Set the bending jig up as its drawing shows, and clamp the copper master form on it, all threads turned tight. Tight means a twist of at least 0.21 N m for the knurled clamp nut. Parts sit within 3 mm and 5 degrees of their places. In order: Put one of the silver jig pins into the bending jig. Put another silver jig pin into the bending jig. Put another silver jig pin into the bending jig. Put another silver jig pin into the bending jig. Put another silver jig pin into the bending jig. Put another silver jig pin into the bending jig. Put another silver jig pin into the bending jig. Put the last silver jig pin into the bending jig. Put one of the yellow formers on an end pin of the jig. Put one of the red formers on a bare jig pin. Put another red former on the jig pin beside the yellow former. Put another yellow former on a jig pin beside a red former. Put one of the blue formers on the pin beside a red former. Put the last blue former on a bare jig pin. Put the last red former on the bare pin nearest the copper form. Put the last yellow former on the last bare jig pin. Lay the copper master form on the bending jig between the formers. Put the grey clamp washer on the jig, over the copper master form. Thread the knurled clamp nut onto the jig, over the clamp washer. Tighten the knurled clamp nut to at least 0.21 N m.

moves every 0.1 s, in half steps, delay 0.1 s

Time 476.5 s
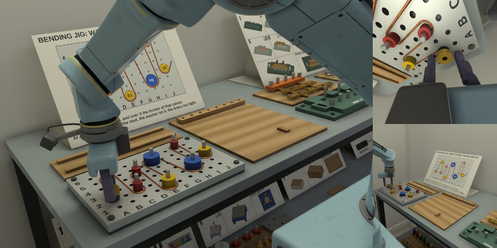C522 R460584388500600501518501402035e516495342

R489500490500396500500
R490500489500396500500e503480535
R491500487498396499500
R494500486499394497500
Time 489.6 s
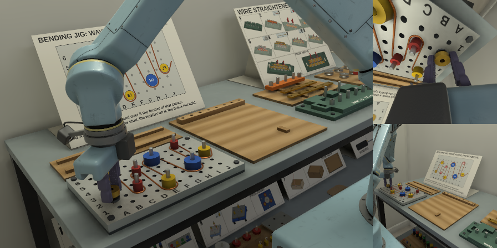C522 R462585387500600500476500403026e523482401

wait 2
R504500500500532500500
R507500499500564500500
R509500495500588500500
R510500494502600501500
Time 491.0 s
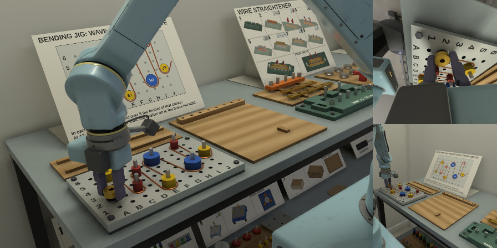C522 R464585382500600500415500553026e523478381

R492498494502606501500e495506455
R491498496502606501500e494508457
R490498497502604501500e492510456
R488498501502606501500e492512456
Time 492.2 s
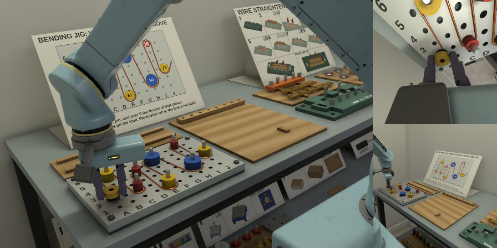C522 R458585383500600500598500519026e518486355

R500496513500604500500e492528456
R503496512500606500500
R503496512502604501500
R506494512502606501500
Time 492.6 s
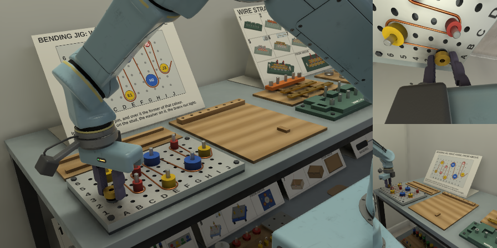C522 R459586385500600500582500443026e516492346

R507494508502606501500
R508494506501606503500
R509494504501606503500e495540455
R510494503499604502500e493544454
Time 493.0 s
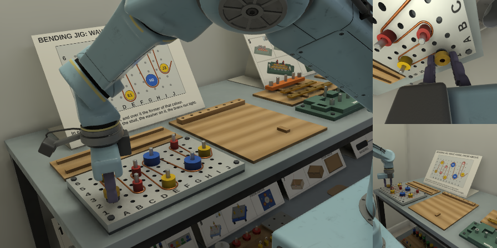C522 R461586387500600500517500402026e515499337

R509494500499604502500e494544457
R510494498502606501500
R509494495502606501500
R507494495501604503500
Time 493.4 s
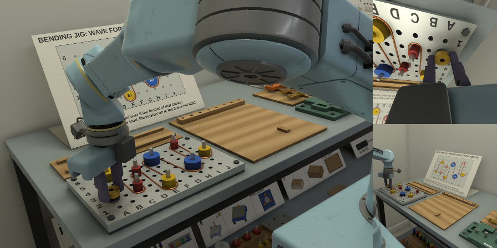C522 R463586386501600500442500418026e513509328

R503494493501592503500
R503494495499576502500e495550473
R500494496499544502500
hold
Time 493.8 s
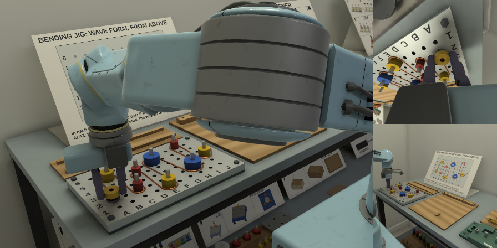C522 R465586385500600500405500468026e513520321

R497494501502502501500
hold
hold
R497494501499500502510
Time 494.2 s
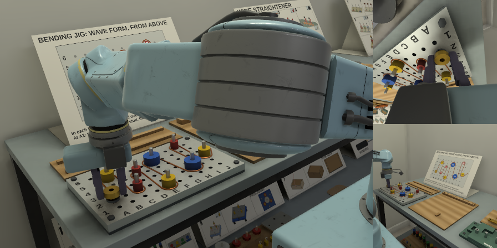C522 R465586385500600500404501470026e512522320

R497494501499500502509
R497496501
hold
hold
R502500501e499508497
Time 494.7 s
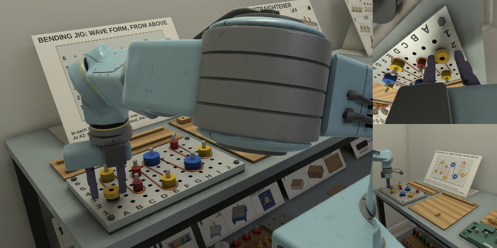C522 R465585385500600500404500471035e513522320

R504500502500494500500e497516496
R502502505501468498500e496506503
R498502508501438498500
R495502511500414500500
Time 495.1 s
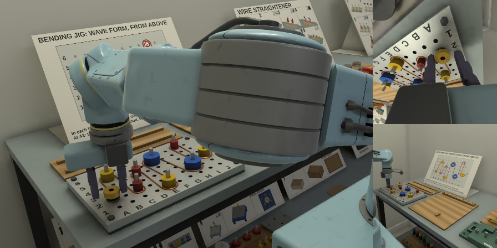C522 R465585385500600500406500467035e512524320

R490500511498402499500
R487500509499396497500
R488500507500394500500
R487500505500392500500
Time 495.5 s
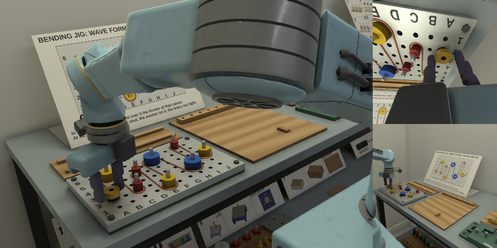C522 R463585387501600500454500411035e512513327

R486500502500394500500
R484500497500394500500
R487500494500394500500
R488500492501394498500
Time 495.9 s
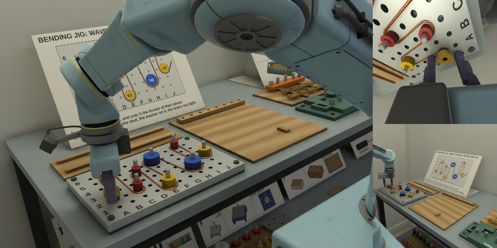C522 R460585388500600500523500403035e514502336

R489500490501396498500
R491500487498396499500
R494500486498396499500
R498500486500394500500e509472533
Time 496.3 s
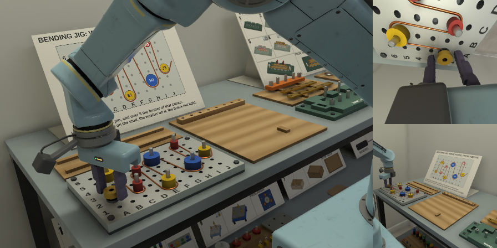C522 R457585385500600500590500457035e515494345

R501500485500394500500
R503500484501396498500
R506500487501394498500
R511500487500396500500
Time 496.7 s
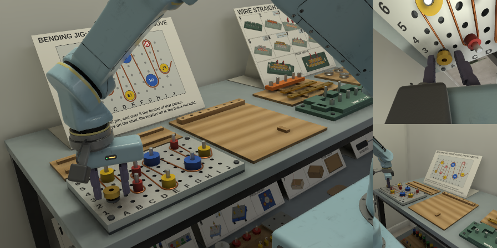C522 R457585383500600500597500525035e517488353

R511500490498396499500
R513500491498394499500e510480534
R514500494500394500500
R515500496500396500500
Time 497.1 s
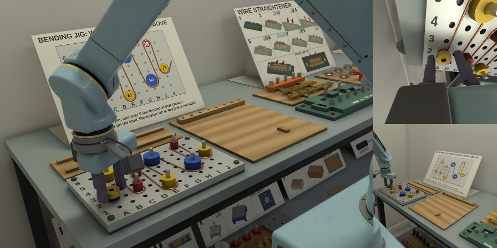C522 R459585380500600500550500587035e520483361

R515500501500396500500
R515500505500396500500
R514500507498394499500
R512500508498394499500e508492539
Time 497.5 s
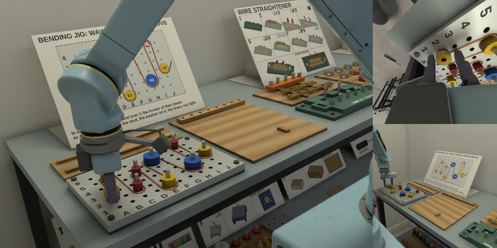C522 R463585380500600500463500593035e522479370

R510500511500394500500
R510500511500394500500
R506500516498396499500
R502500514498396499500
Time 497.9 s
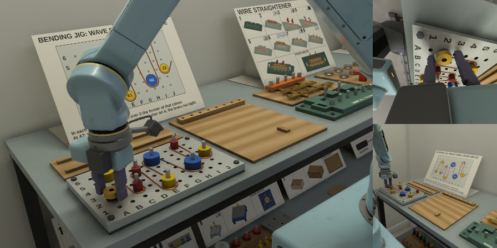C522 R465585382500600500408500538035e524478379

R499500515500394500500
R498500514500394500500
R493500514498394499500e497508539
R489502513498396499500
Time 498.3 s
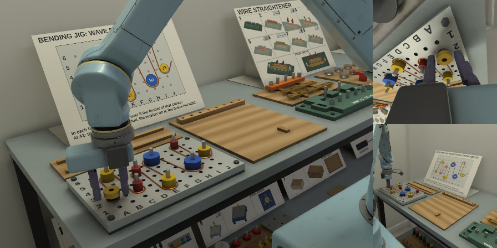C522 R465585385500600501404500470035e524478390

R489502510498396499500
R489500508498406499500
R491500505500426500500
R494500499500456500500e497510525
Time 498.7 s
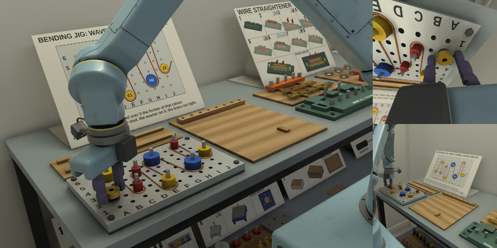C522 R463585388500600500460500409035e523480398

R496500494500486500465
hold
hold
hold
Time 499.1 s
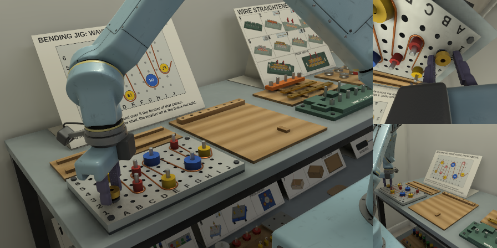C522 R462585387500600500478500402033e523482401

hold
hold
R504500500500532500500
R507500499500566500500
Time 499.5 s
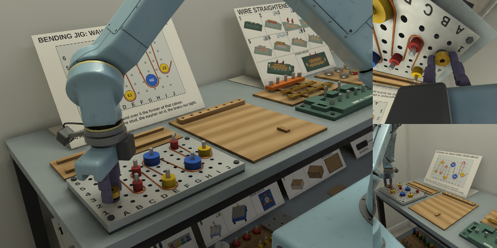C522 R462585387500600500478500402026e523482401

R509500495500592500500
R510500494500604500500
R508500493502610501500
R507500490502612501500
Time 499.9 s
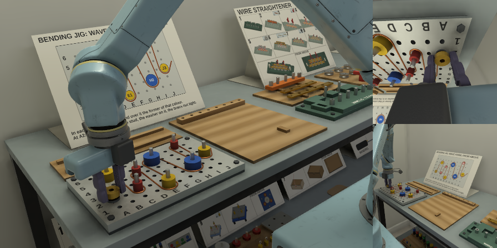C522 R464585386500600500426500433026e523480395

R504500491502610501500
R503500490503608499500
R501500489503610499500
R498498490503612499500e497500447
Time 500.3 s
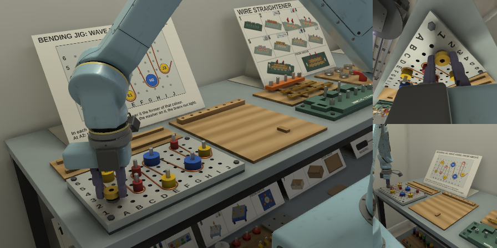C522 R464585383500600500400500510026e524478386

R495498491502612501500e495502446
R493498492502610501500e494504453
R491498496502610501500e493508454
R490498497503610499500e493510454
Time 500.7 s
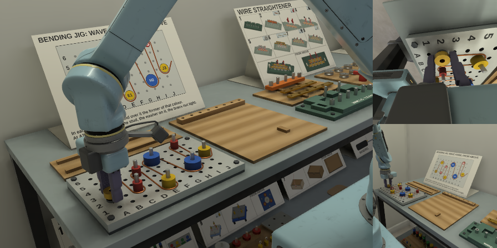C522 R463585381500600500441500580026e522478376

R489498499503610499500e491512454
R488498501502612501500e491514454
R489498504502610501500e490516455
R490498506502610501500e491516458
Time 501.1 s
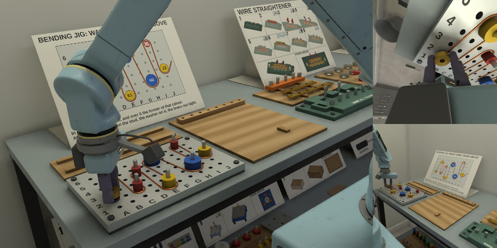C522 R460586380500600500519500598026e521481367

R489498508502612501500e490518457
R491498509500610500500e490522457
R494496513500610500500
R496496513500610500500
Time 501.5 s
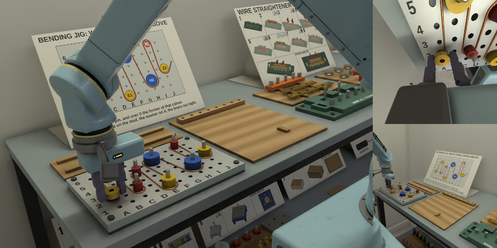C522 R458586381500600500579500561026e519485358

R498496514503610499500
R500496513503608499500
R503496512500610500500
R505496513499610502500e492530456
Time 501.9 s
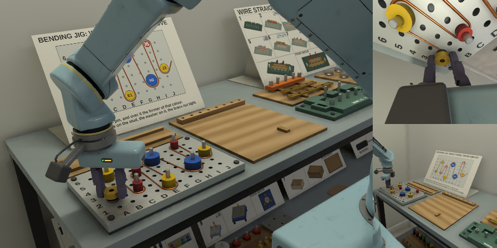C522 R458586384500600500596500473026e517490349

R506496512502608501500
R506494510502608501500
R508494506502596501500
R506494505501578503500
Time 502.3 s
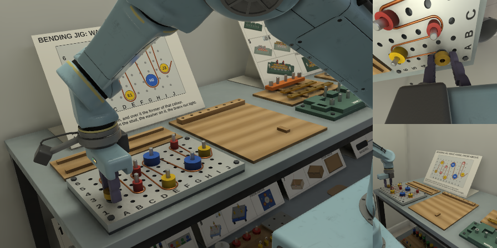C522 R460586386501600500555500416026e515497340

R503496504499546502500
R499496502500516500500
hold
hold
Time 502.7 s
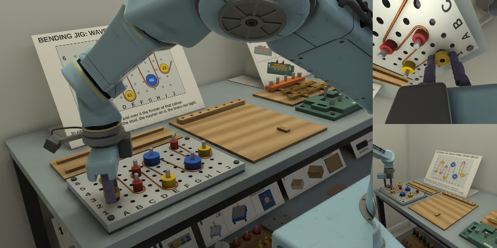C522 R461586387500600500510500401026e514501336

R499496502499516502500
R501496503499534502500
R504494502500546500500
R504494502502554501500
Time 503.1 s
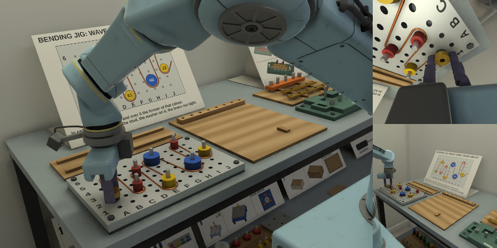C522 R461586387500600500502500400026e514502334

R504494502502558501500
R504496500499558502500
R505498498499558502500
R506498496500556500500e497532474
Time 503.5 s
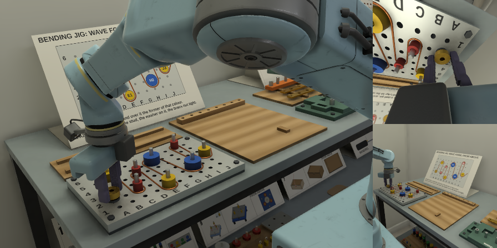C522 R462586387500600500458500409027e514507330

R506498496501556498500
R504500495500554500500
R505500494500548500500
R503500493500542500500
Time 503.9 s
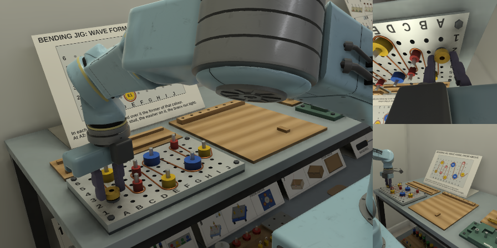C522 R464585386500600500425500434027e513513325

R502500496500526500500
hold
hold
R498500499500500500510
